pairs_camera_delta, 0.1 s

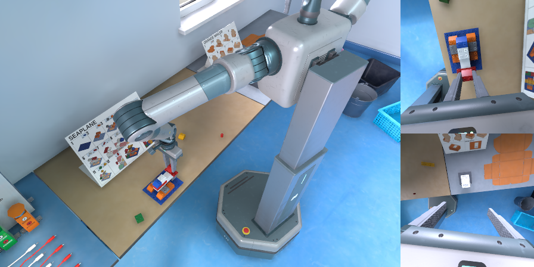R 508 -672 1449, 0 67 74, 81 -44 40, 128. L -142 162 1307, 0 67 74, -77 -47 42, 30. Base. Camera 1168, 0 -67 -74

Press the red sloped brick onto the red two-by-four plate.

R: position x=+0 y=+0 z=+0 rotation rx=+0.1 ry=+0.0 rz=+0.0 | L: position x=+0 y=+2 z=+1 rotation rx=+0.0 ry=+0.0 rz=+0.1 grip=-30 | base forward=+0 left=+0 turn_left=+0.0
